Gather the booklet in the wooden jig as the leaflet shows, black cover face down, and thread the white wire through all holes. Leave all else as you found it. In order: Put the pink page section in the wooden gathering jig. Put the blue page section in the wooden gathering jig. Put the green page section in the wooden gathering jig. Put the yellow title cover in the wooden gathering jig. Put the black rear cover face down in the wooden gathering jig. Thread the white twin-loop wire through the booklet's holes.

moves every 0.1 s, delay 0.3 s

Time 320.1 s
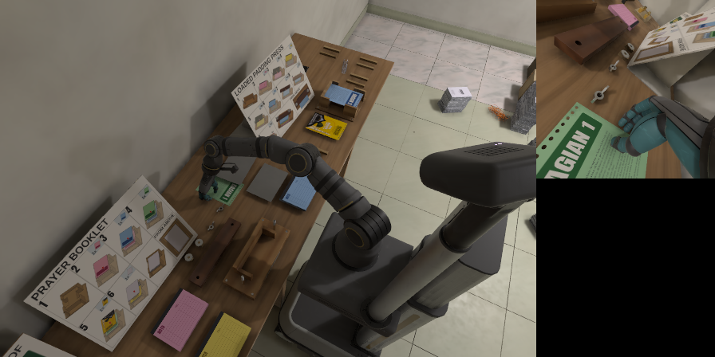C555 R447771418512598514436519426019t513524604i518555605m504555605e525700403

hold
R500501501503500494500
R499500500507500489500m500497500
R498498498516499490500
R500496496523499495500m499496499
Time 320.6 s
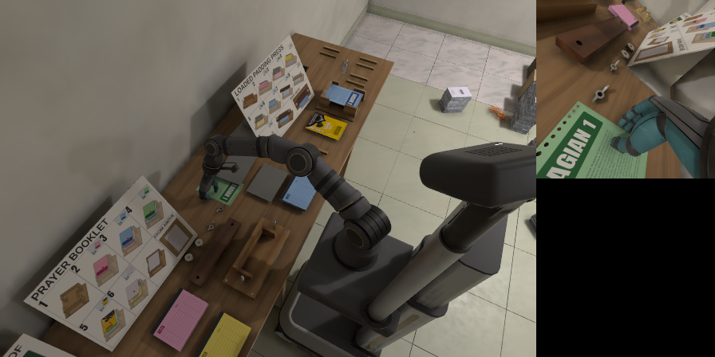C555 R448771419512598514436518426020t513524604i518555606m504557606e525700404

R502494496528498500500m499496499
R503492496529497503500i500501499
R503492497528495506500m500494498
R504493498527493508500i500501500m500493498
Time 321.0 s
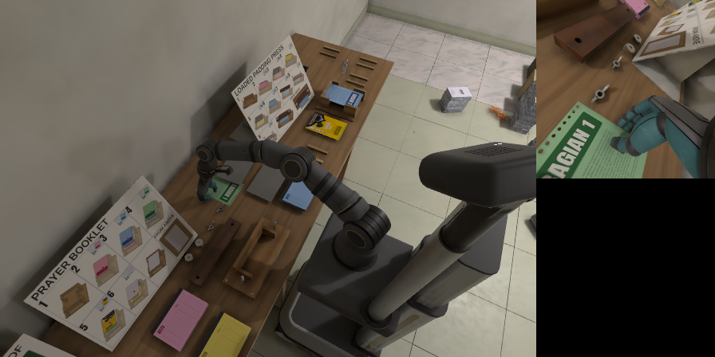C555 R447771418522593530439537430020t513523604i518554606m504557606e521697398

R505494499523491510500
R505495498520489511500m501498499
R505496499516486511500m501502501
R505498501514482510500m500503501
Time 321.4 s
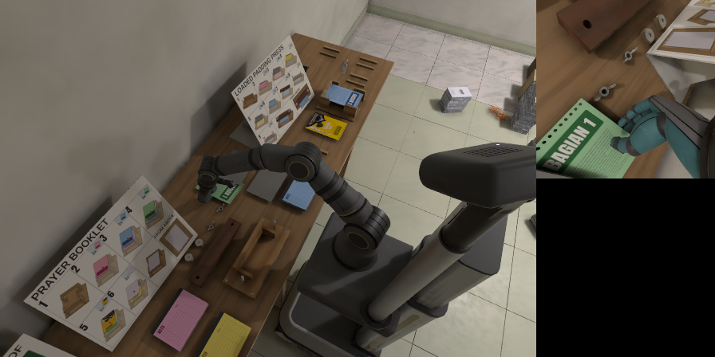C555 R448768418513577562439556443019t513523604i518555605m503555605e524682388

R505499502510479509500
R505499502508478507500
R504499502505485504500
R501500501502493502500
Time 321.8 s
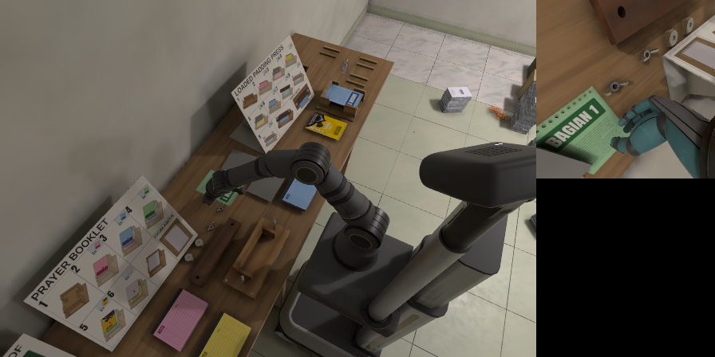C555 R449766418491561578441560446019t513523604i518556606m504554605e527673380

R500500501
hold
R500500501500500500500
R500500500
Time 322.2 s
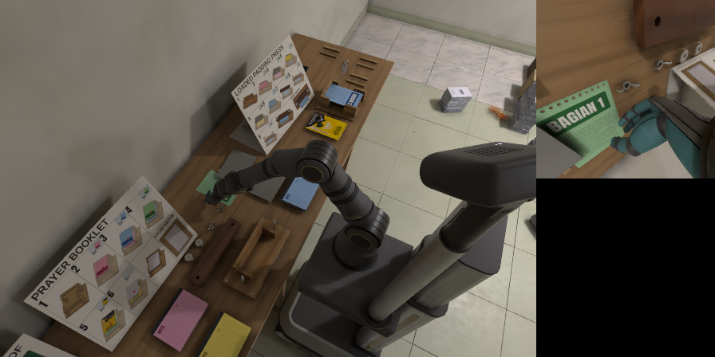C555 R449765418471554579448560439019t513523604i518555606m503555605e530670379

hold
R500500500499500499500
R498500498495500494500
R496500496490501488500
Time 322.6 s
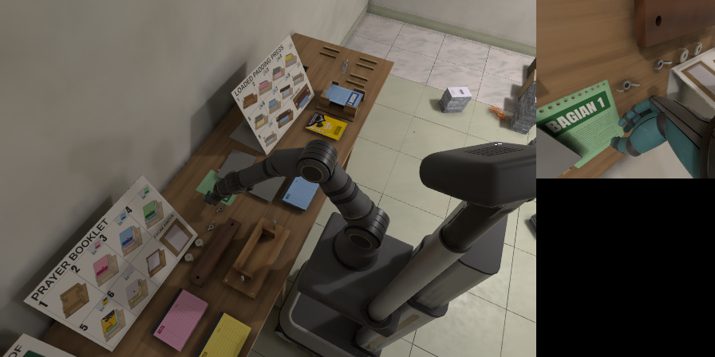C555 R449765419470554579448560439019t513523604i518555606m503555605e530670380

R494499495486501484500
R494499494484500483500
R496501496483500483500
R497503498484500483500
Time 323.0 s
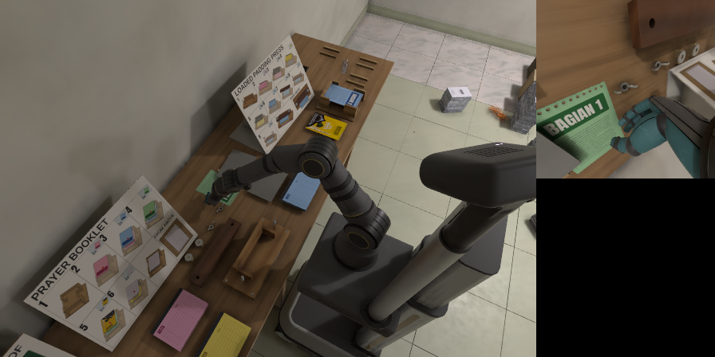C555 R449766418475560576452560436019t513523604i518555606m503555605e531673386

R498506500485501483500
R498507501486501484500
R500508502490500489500
R501508503495500494500
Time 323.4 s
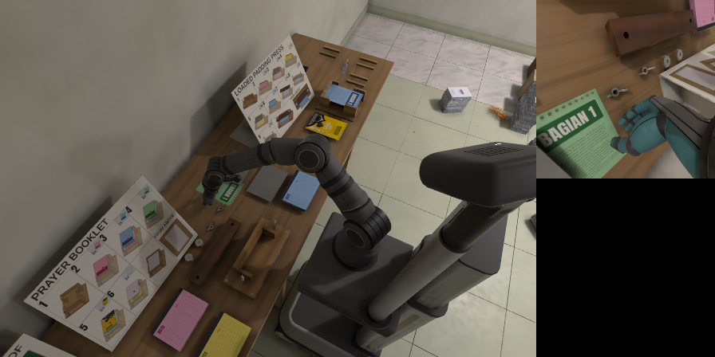C555 R448767415491578562465555424019t513523604i518555606m503555605e529683396

R502506504
R502503504
R503501505
R503501506
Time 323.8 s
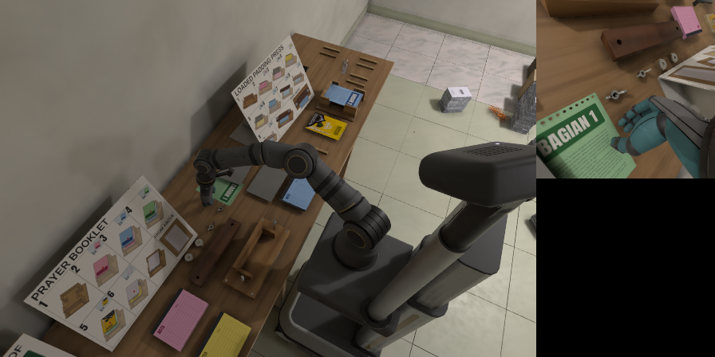C555 R448770416504586550473549417019t513523604i518555606m503555605e523693397

R503501506
R503501506
R503501506
hold
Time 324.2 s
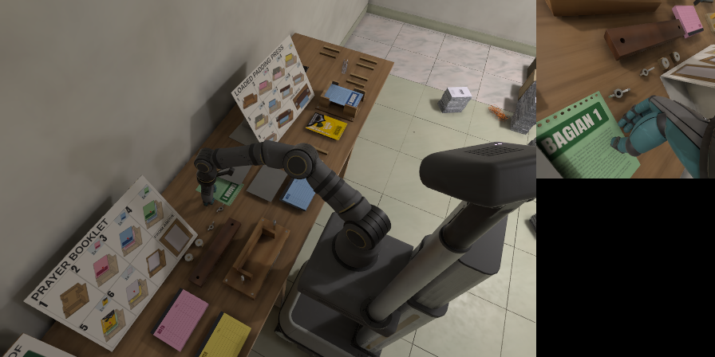C555 R448770417504586550473550417019t513523604i518554605m503555605e523694398

hold
Ri501499500
Ri501498500
R502502504501500500500
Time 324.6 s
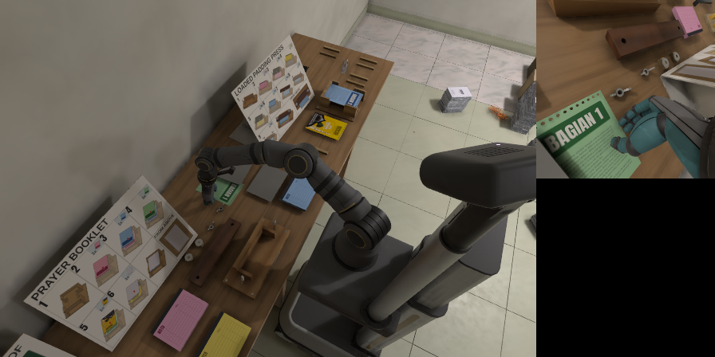C555 R449770417504587550473549417020t513523604i517557606m503555605e523693398

R502501503503500500500
R502500503505500499500i501497499
R502499502506501499500
R502498502506501499500
R502498502i500494499
hold
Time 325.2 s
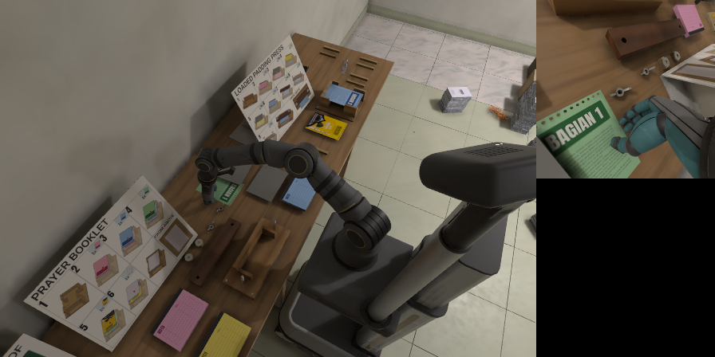C555 R449770418504585552473551418020t513523604i518558606m503555605e523693398

Ri500492499
Ri500491499
Ri500491498
Ri499490498
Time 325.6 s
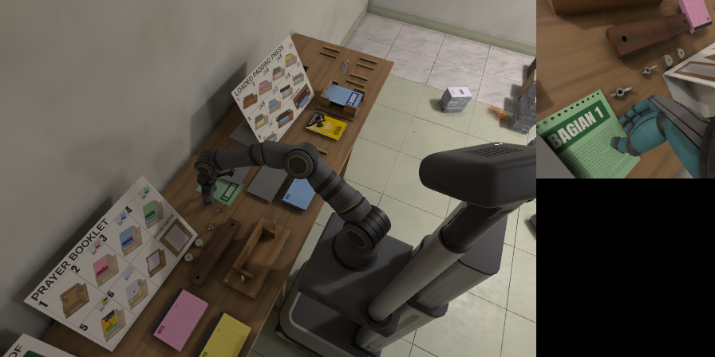C555 R449769418505583556472555421021t513523604i518559606m503555605e523691396

Ri499490497
Ri499490497
Ri500490497
hold
Ri500490497
hold
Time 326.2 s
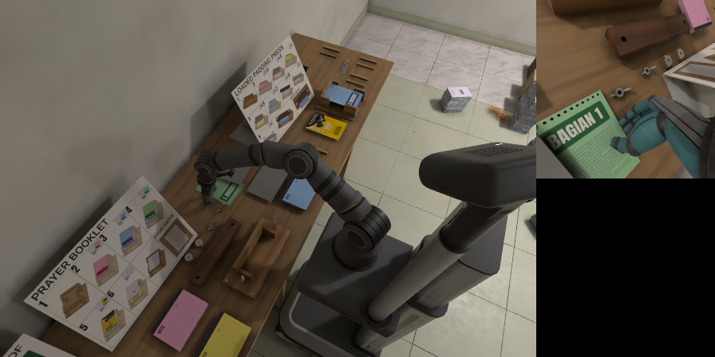C555 R449769417505583556472555421020t513523604i517557606m503555605e523691396

hold
R502498504503500499500
R502497503505499499500
R502495503507499499500i500490497
R503495503508499500500
R503494503508500500500
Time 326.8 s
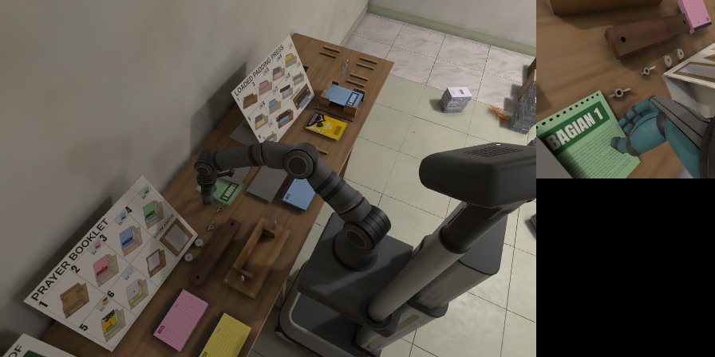C555 R449769417505583556472555421020t513523604i518556605m503555605e523691396

R503494503508501500500
R503494504508502500500
R502495503508502501500i500494499
R501494500508503502500i500505502
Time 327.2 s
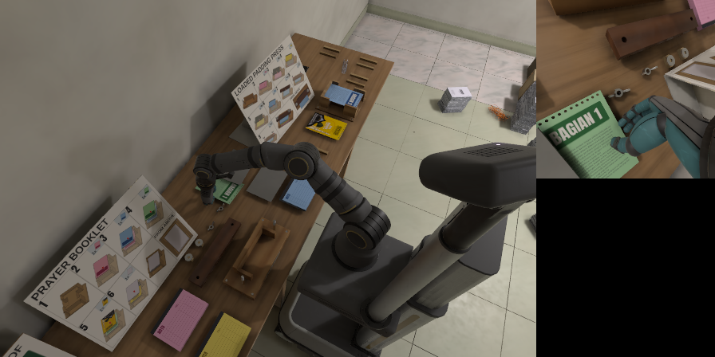C555 R449767417504578563473562426019t513523604i518555605m503555605e523688394

R501494499508503503500i500508502
R501494499508503502500i500507502
R501495499508503502500
R501496499508504501500
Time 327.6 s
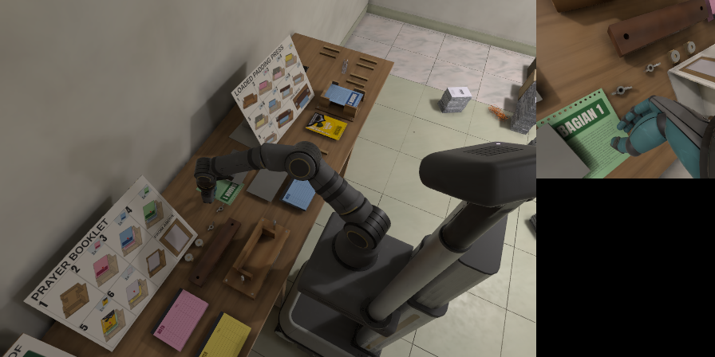C555 R449765418506571570471568433016t513523604i518548604m503555605e523684391

R501496499508504501500
hold
hold
R500499500501500500500
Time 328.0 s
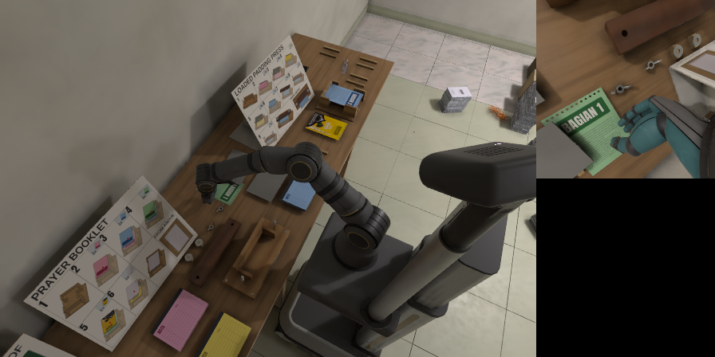C555 R450763418507563577466574442019t513523604i518555606m503555605e523681387

hold
hold
R501482502495508501500
R501465504490518501500
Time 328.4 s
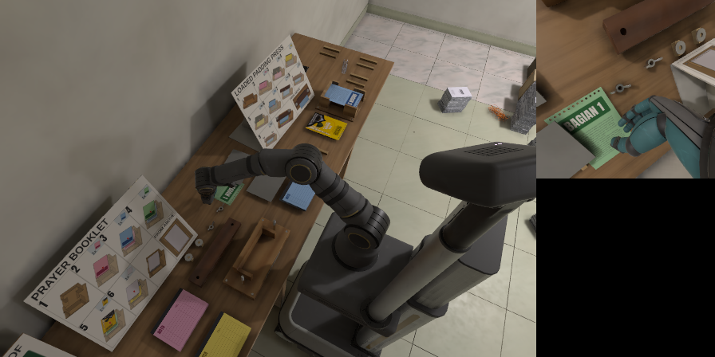C555 R450762417508560580464576446019t513523604i518555606m503555605e523680385

R502460507484531501500
R504468508480540500500
R509476509477546499500
R516479509476548499500
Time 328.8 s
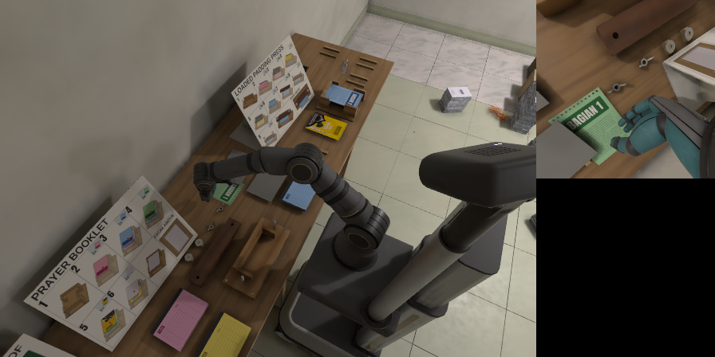C555 R450756418515564576458574446019t513523604i518555606m503555605e524680385

R524482509476548498500
R529485508477548497500
R529489509476547495500
R527491510476547494500
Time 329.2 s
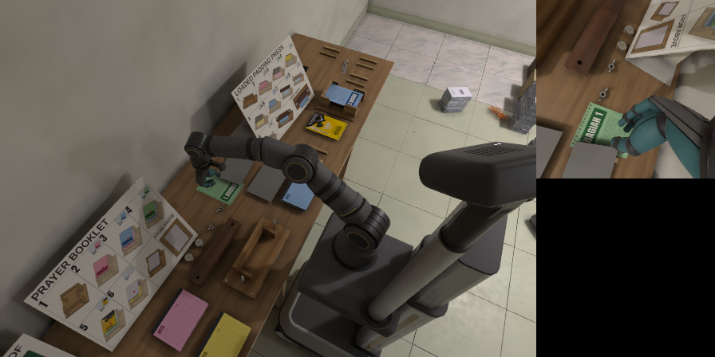C555 R454746419548580537432560459019t513523604i518555606m503555605e522686390

R524494513475546493500
R522495514475545492500
R519496516474544491500
R517497518473544491500
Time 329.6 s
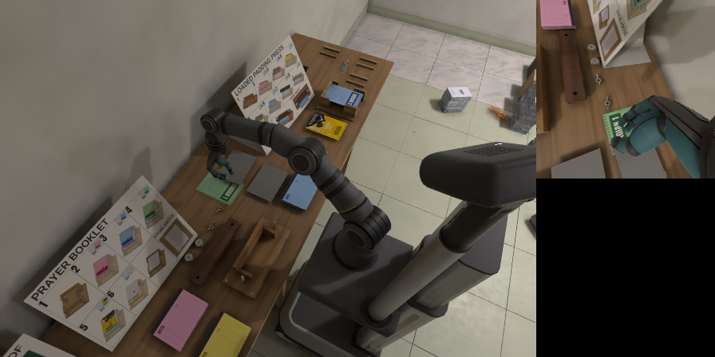C555 R465742420557579478418556488019t513523604i518555606m503555605e527687398

R515497521472543491500
R515498523471541491500
R514498526470540490500
R514499527468538490500
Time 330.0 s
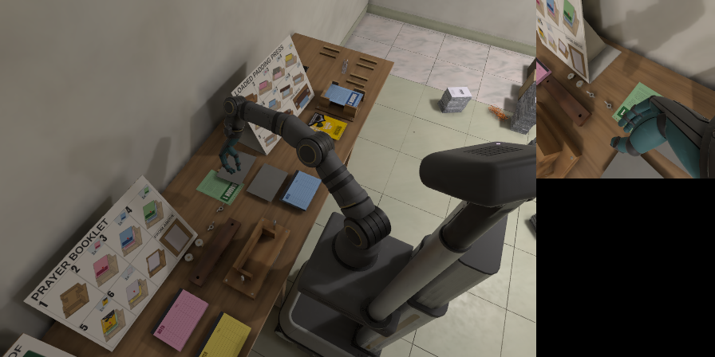C555 R471740424541561432424564512019t513523604i518555606m503555605e534690406

R516498525467537491500
R518499521466535492500
R521500516466534493500
R522504512465531494500
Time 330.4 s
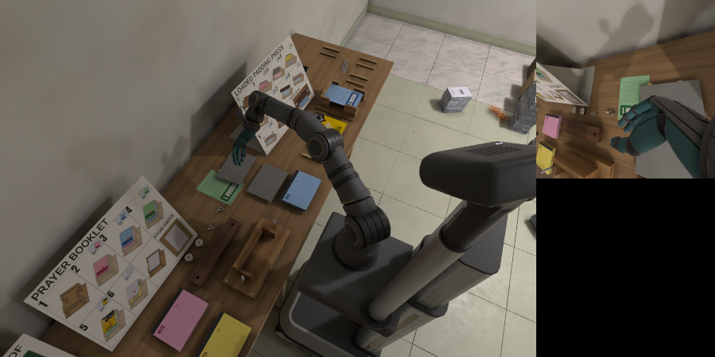C555 R475737433495521402446582520019t513523604i518555606m503555605e542695414

R519514508467528495500
R514524504470523497500
R507520502481514498500
R503510500491506499500
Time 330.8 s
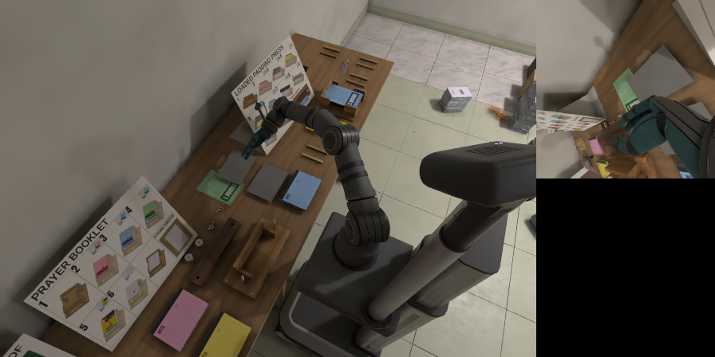C555 R481736440453481414460592502019t513523604i518555606m503555605e555693417

R500502500
hold
hold
hold
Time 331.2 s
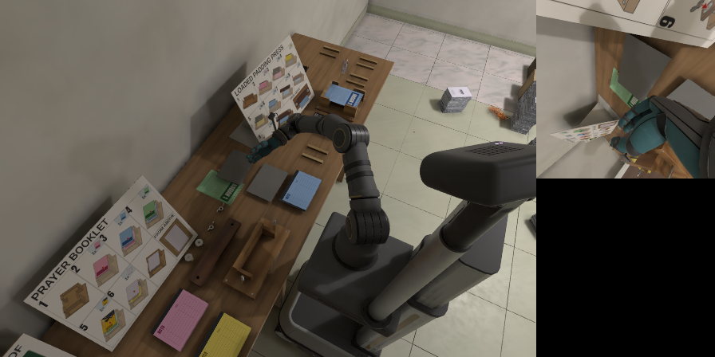C555 R484742442436461434461591484019t513523604i518555606m503555605e561694419

hold
R499499499
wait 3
Rm500503500
Rm501504500
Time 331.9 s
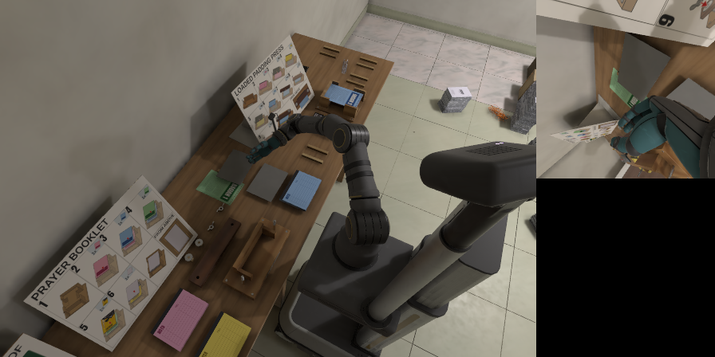C555 R484742442436461434462591484019t513523604i518555606m503555605e561694419

Rm501506502
Rm501506502
Rm500506501
Rm500506501
Rm500506501
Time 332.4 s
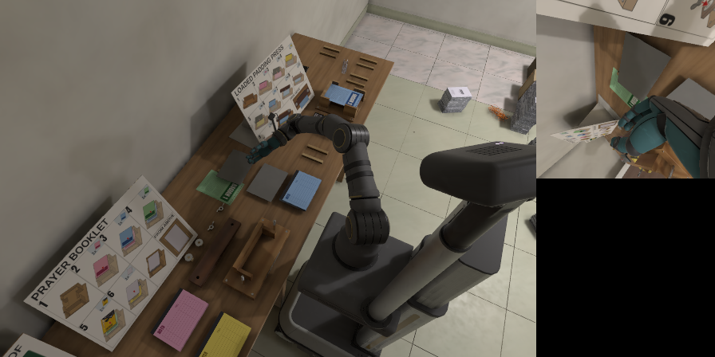C555 R484742442436461434462591484021t513523604i518555606m504559606e561694419

Rm500506501
Rm500506501
Rm500506501
Rm500506500
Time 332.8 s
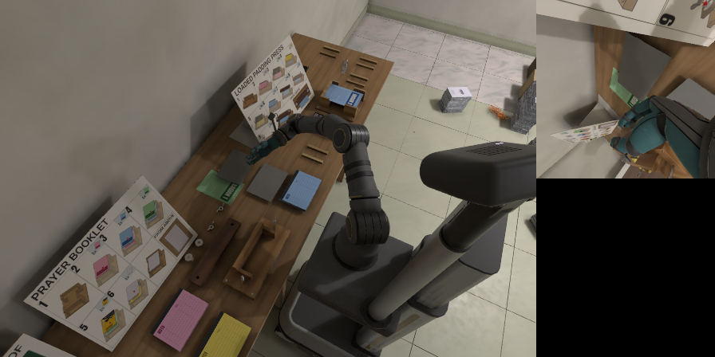C555 R484742442436461434462591484025t513523604i518555606m504567608e561694419

Rm500506500
Rm500507500
R500501500m500520497
R500506500m500520496
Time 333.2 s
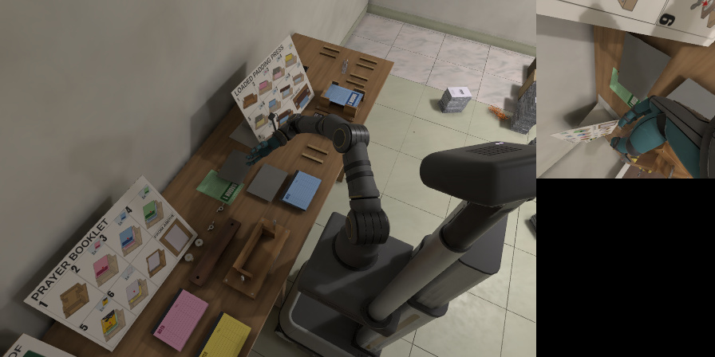C555 R484742442436461434462591484030t513523604i518555606m504575609e561694419

R499513499m500520495
R499517499m500519492
R499518499m500519491
R500515499m500518489
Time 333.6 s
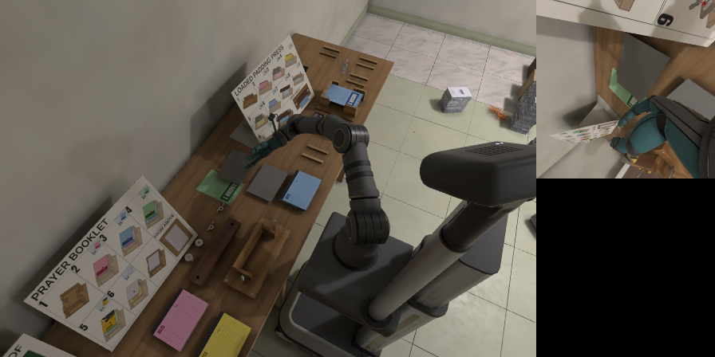C555 R484743442436461434462591484038t513523604i518555606m504593607e561695419

R500511499m500515489
Rm500512490
R499502500m500507493
hold
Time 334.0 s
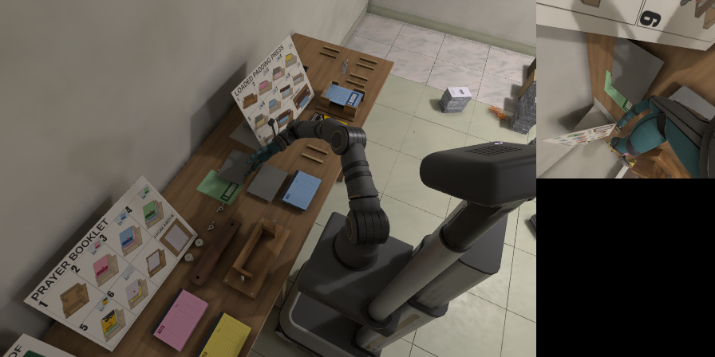C555 R484750441436461434462591484052t513523604i518555606m504619595e560698421

hold
Rm500501499
hold
hold
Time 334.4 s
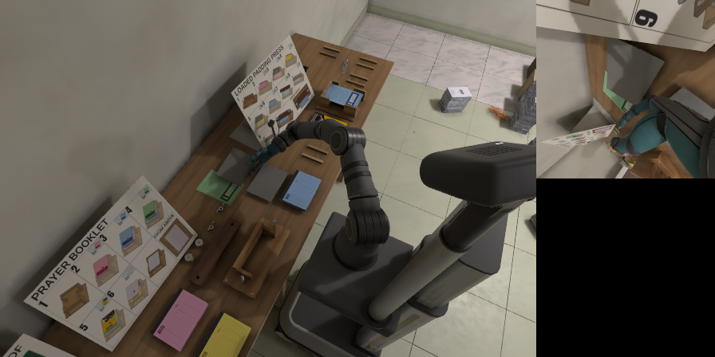C555 R484751441436461434462591484056t513523604i518555606m504628587e560699421

R500502500
R497504497
R488503481
R481501468
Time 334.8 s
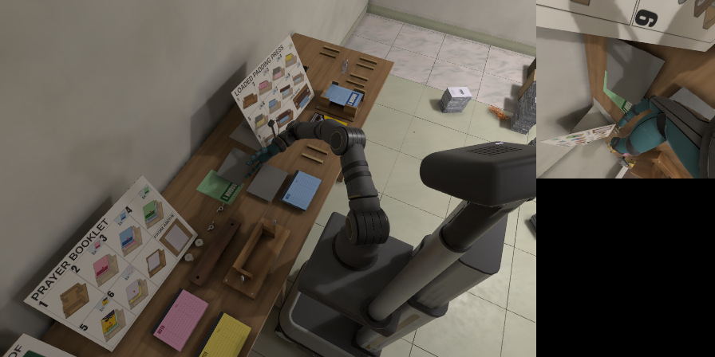C555 R484751441436461434462591484056t513523604i518555606m504629586e560699421

R493500488m500501499
R508500514m499501499
R501501504m496500500
R491500484m496501499
